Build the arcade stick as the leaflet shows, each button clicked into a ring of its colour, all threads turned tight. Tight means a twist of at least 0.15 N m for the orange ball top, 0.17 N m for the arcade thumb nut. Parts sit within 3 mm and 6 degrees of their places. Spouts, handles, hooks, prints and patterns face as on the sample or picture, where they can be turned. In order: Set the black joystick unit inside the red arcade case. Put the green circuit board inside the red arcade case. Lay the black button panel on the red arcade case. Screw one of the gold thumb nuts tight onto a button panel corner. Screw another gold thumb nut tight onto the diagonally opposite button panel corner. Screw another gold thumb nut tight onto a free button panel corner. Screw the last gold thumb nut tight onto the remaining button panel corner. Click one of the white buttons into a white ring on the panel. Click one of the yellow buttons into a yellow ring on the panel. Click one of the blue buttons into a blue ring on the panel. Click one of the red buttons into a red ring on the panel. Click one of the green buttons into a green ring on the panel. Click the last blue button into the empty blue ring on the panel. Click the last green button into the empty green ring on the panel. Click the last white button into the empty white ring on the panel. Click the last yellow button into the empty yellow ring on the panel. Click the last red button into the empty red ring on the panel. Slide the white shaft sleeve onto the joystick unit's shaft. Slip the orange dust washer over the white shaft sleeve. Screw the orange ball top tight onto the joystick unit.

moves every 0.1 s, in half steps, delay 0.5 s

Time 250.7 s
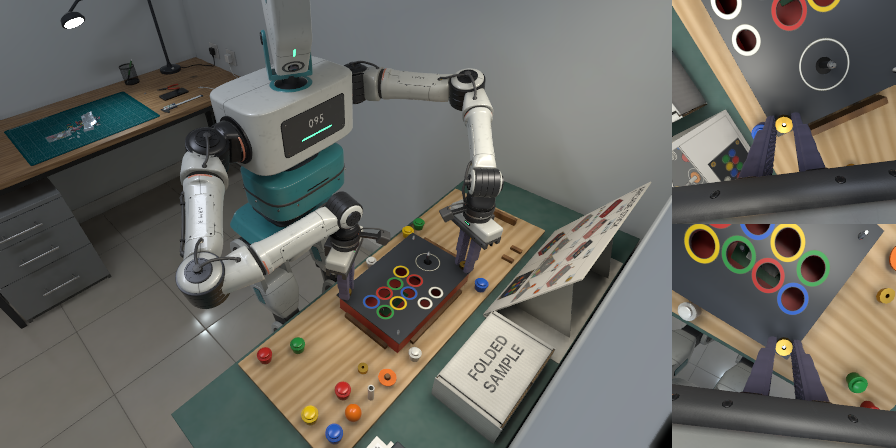C542 R502703410500600500447500415022e437644372 L578704428500600500475500597022e583617501

R502498498500610500500 L504498500500610500500
R502498498500604502510 L504498500500604498510
R502498498500578502509e504504502 L502498498498576498509
R502498500498544500500 L502498498498542500500
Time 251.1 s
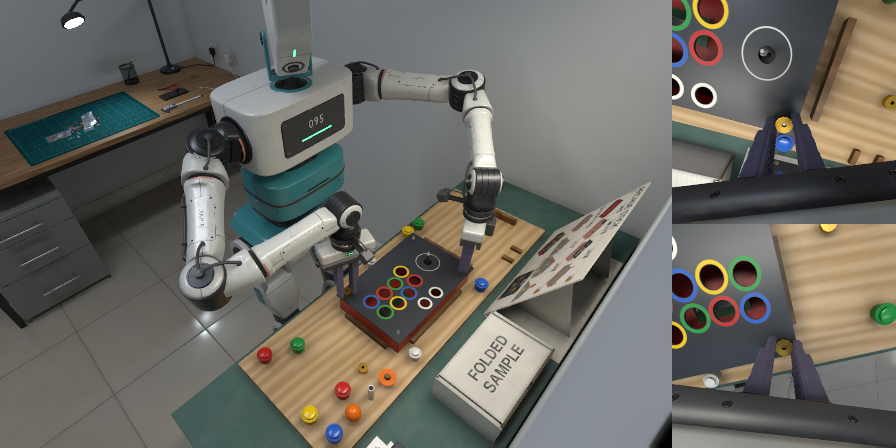C542 R502703410500600500402500482022e437648373 L578704429500600500555500584022e583618501

R500498500500508500500 L502498498500506500500
R498502500500474502500 L502498500500476500500e498488496
R500502498500436500500 L498500500500438500500
R500500500500406500500 L498500500500406500500
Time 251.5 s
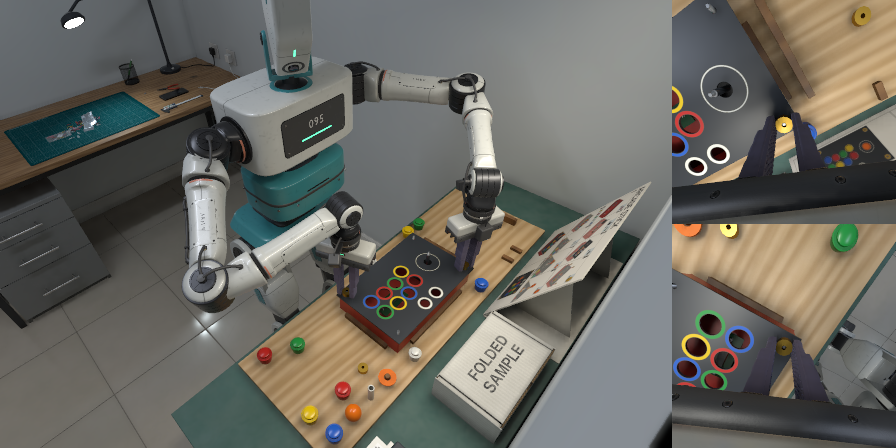C542 R502703410500600500415500552023e437651374 L579704429500600500596500526022e584619502

R500500500500394500500 L500500500500392500500
R500500500500390500500 L500500500500390500500
R500500500500390500500 L500500500500390500500
R500500500502390500500 L500500500500392500500
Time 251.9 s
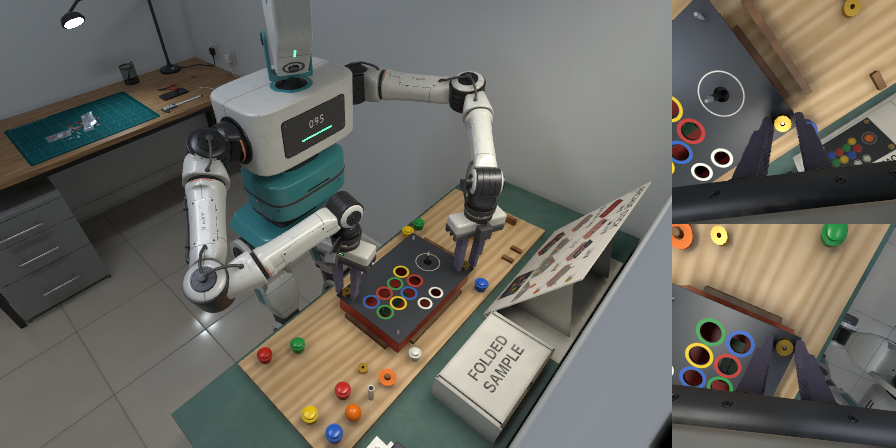C542 R502703409500600500407500537031e438650374 L579704429500600500591500542031e583618501

R500500500502390500500 L500500500500392500500
R500500500500392498500 L500500500500390500500e498488498
R500500500500392498500 L500500500500390500500
R500500500500390500500 L500500500500390500500
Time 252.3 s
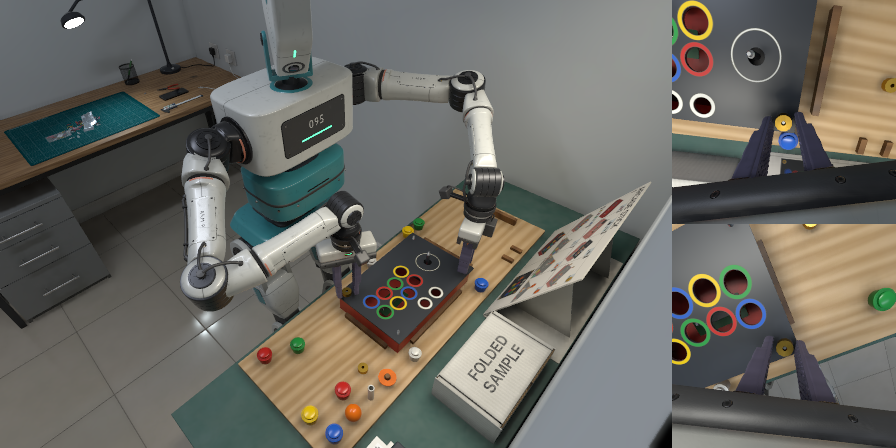C542 R502703409500600500415500448031e438647373 L579704429500600500520500598031e583617501

R498500500500390500500 L500500500500390500500
R500500500500390500500 L500500500500390500500
R500500500500390500500 L500500500500390500500
R500500500502390500500 L500500500500392500500e498488500
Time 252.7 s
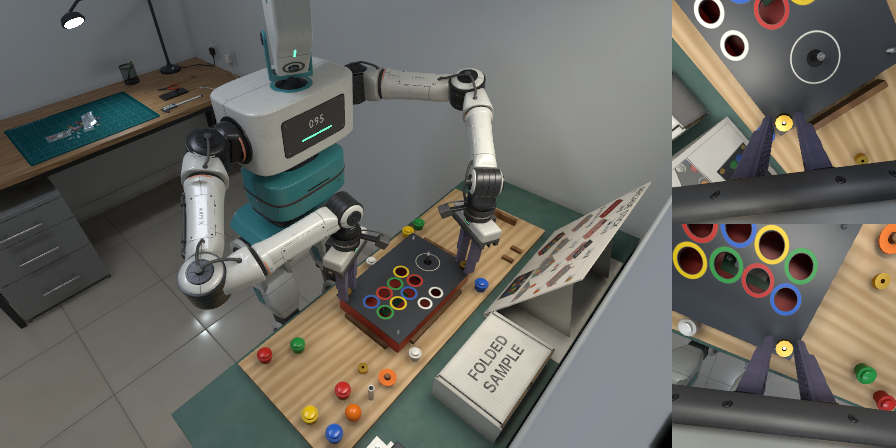C542 R502703409501600500471500404031e437644372 L579704429500600500450500587031e583616500

R500500500502392500500 L500500500500392500500
R500500500500392500500e502482496 L500500500500390498500
R500500500500390500500 L500500500500390498500
R500500500500390500500 L500500500500390500500
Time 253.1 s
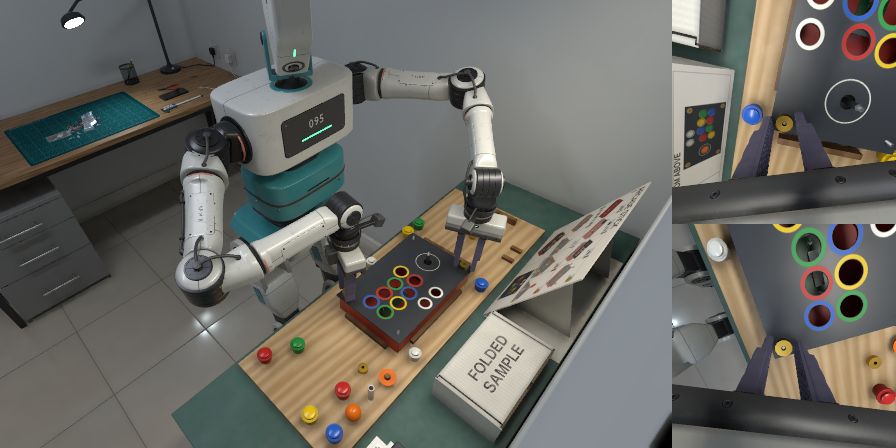C542 R502704409500600500551500414031e438641371 L579704429500600501402500521031e583615500

R500500500500390500500 L500500500500390500500
R500500500502390500500 L500500500500392500500e496486496
R500500500502392500500 L500500500500392500500
R500500500500392500500 L500500500500390500500
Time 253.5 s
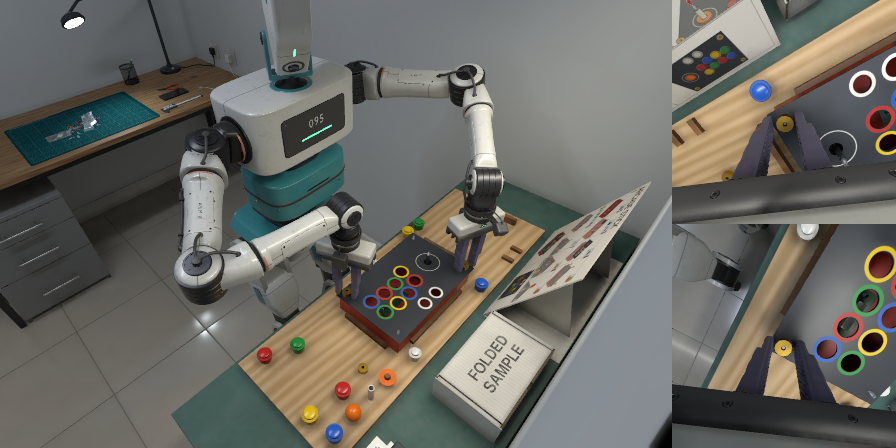C542 R502704409500600500598500480031e438638370 L579704429500600500418500442031e582612499

R500500500500390500500 L500500500500390500500
R500500500500390500500 L500500500500390500500
R500500500500390498500 L500498500500390500500e492480492
R500500500500396498483 L500500500500396500483
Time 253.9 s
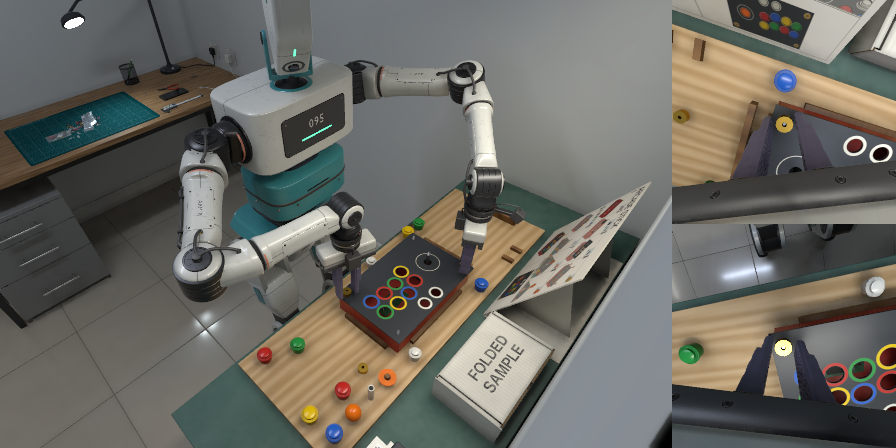C542 R502704409500600501581500559031e438636370 L579704429500600500488500401031e581610499

R500500500500424500500 L500500500500424500500
R500500500500456500500 L500500502500456500500
R500500500500480500500 L500500500500480500500
hold
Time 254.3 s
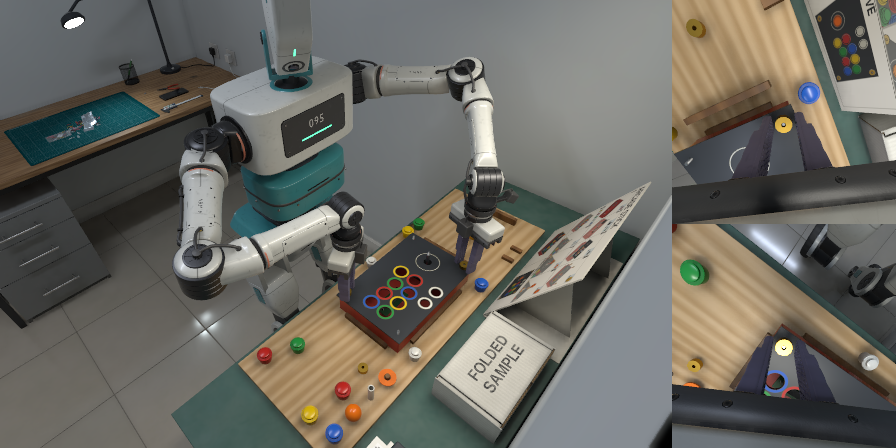C542 R502704410500600500510500599031e438634370 L579704429500600500566500424031e580607498

hold
hold
hold
R500500500500514500500 L502500500500514500500
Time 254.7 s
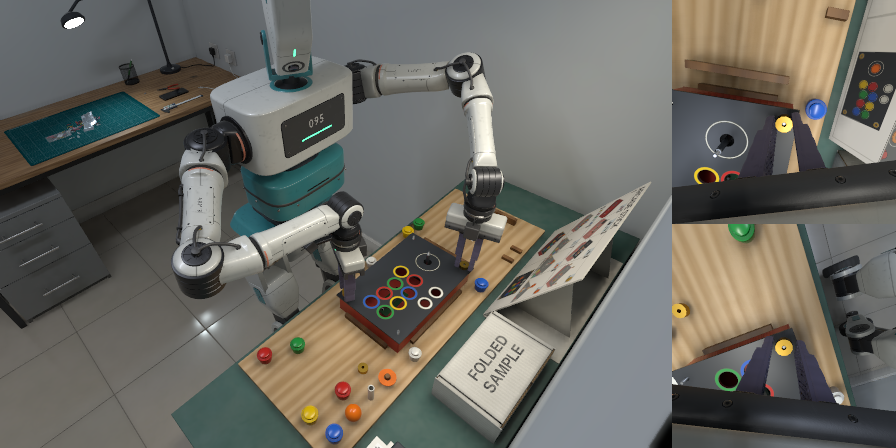C542 R502704409500600500471500596023e438633370 L579704429500600500590500456022e580605497

R500500500500532500500 L502500500500532500500
R500500500500562500500e500498500 L502500500500564500500
R500500500500592502500 L500500500500594500500
R500500500500604502500 L500500500500606500500
R500500500500606500500 L500500500500608500500
R500500500500608500500 L500500500500608500500
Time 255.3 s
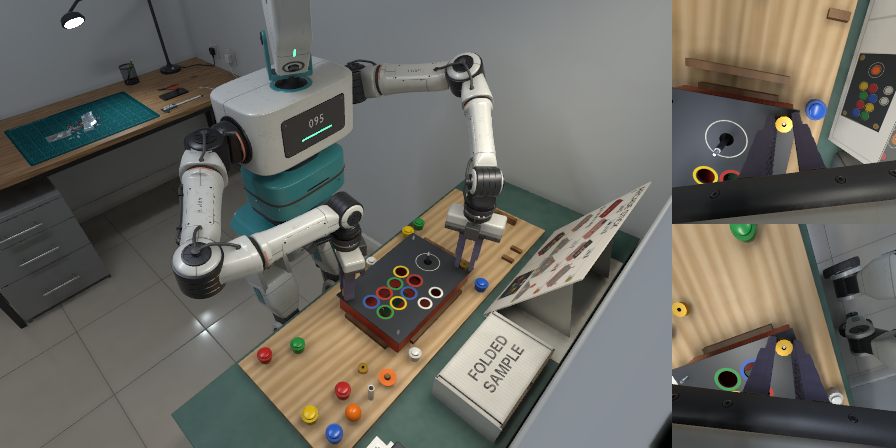C542 R502704409500600500478500598022e438633370 L579704429500600500586500450022e580606497

R500500502500608500500 L500500500500608500500
R500500502500608500500 L500500500500608500500
R500500502500608500500 L500500500500608500500
R500500502500608500500 L500500500500608500500e502506504
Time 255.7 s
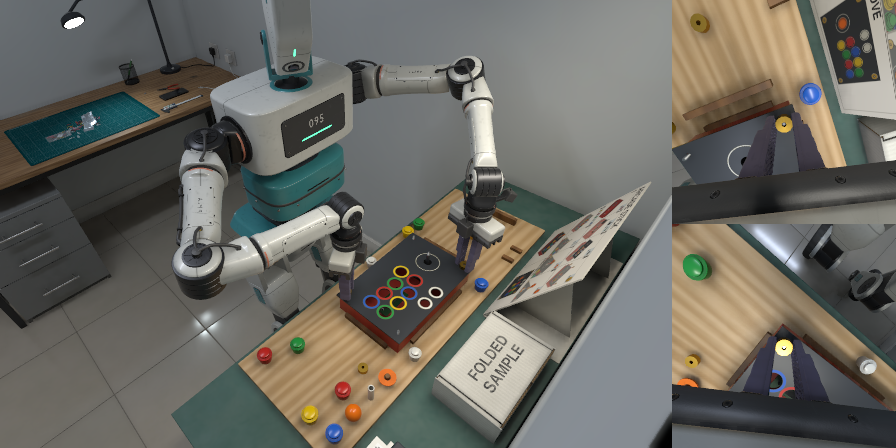C542 R502704409500600500545500590022e438635370 L579704429500600500534500406022e581609499

R502500502500606502500 L500500500500608500500
R502500502500606502500 L500500502500608500500
R502500502500608500500e502506502 L500500502500608500500
R502500502500608500500 L502498502500608500500
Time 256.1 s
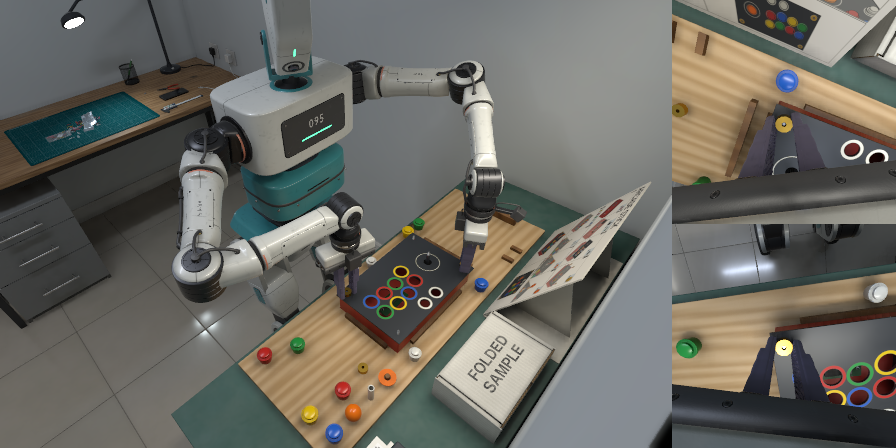C542 R502704409500600500598500518022e437637370 L579704428500600500446500416022e582612499

R502500502500608500500 L502498502500608500500
R502500502500608500500 L502498502500608500500e502504504
R502500500500604500500 L502498502500604500500
R502500500500586500500 L502498500500586500500
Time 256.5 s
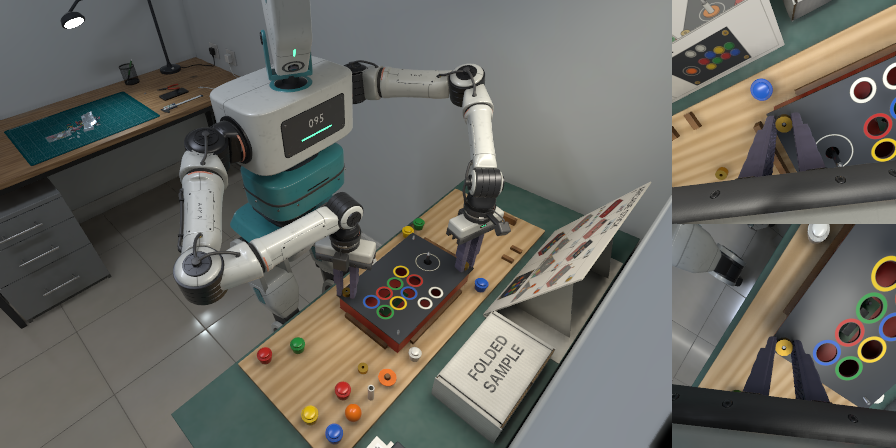C542 R502704409500600500586500450022e437639371 L579704428500600500404500473022e582614500

R500500500500564500500 L500498498500566500490
R500500500500556500500 L500498498500558500500
R500500500500554500500 L500500500500554500500
R500500500500546500500 L500500500500544500500
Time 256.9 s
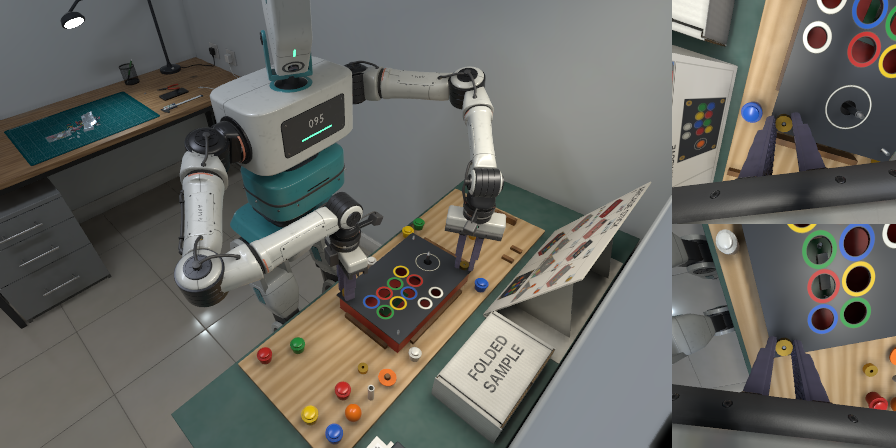C542 R502704409500600500514500401023e437642371 L579704429500600500419500559022e583615501

R500500500500534500500 L500500500500534500500
R500500502500520500500 L500500500500520500500
hold
L498500500500504500500
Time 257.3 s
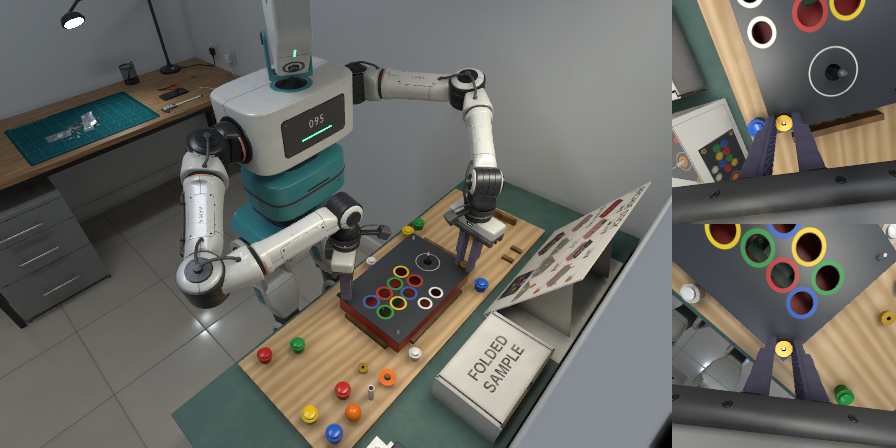C542 R502704409501600500475500403023e437644372 L579704429500600500449500586022e583617501

hold
R500500500500502500500 L498500500500504500500
R500500500500514500500 L498500500500516500500
R500500500500524500500 L498500500500526500500e498492496
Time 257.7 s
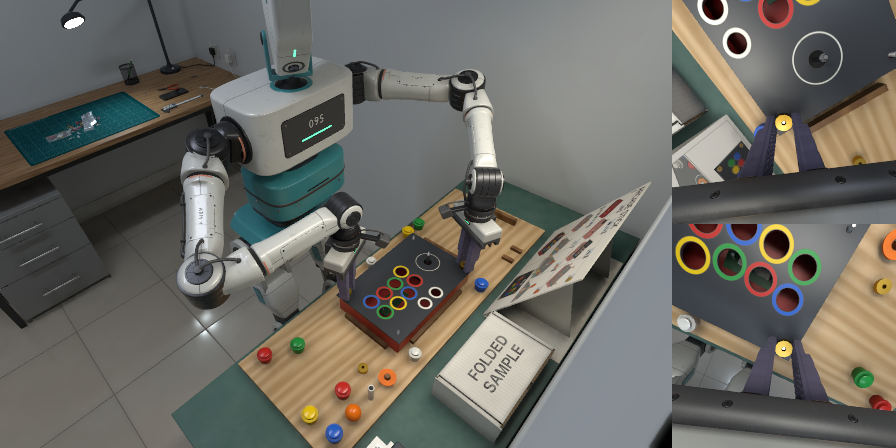C542 R502704409501600500455500411022e437645372 L579704429500600500466500594022e583617501

R500500502500518500500 L500500500500520500500
hold
hold
R500500500502502500510 L500500500500502500510
